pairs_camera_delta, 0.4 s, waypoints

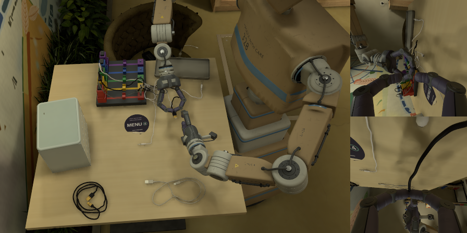R -5 -15 1287, 18 98 11, 97 -19 16, 0, tips 0 -7 130, 0 8 131. L 28 6 1228, -26 -60 75, 7 77 64, 22, tips 0 19 130, 0 -19 131. Base. Camera 1124, 1 -57 -82

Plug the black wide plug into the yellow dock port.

R: position x=+11 y=-32 z=+10 rotation rx=-4.5 ry=+1.5 rz=-1.3 thumb thumb_x=+0 thumb_y=+22 thumb_z=-18 index index_x=+0 index_y=-33 index_z=-31 | L: position x=-11 y=-24 z=+29 rotation rx=+0.6 ry=+0.4 rz=+0.9 grip=+1 thumb thumb_x=+0 thumb_y=+0 thumb_z=+0 index index_x=+0 index_y=-1 index_z=+0 | base forward=+0 left=+0 turn_left=+0.0
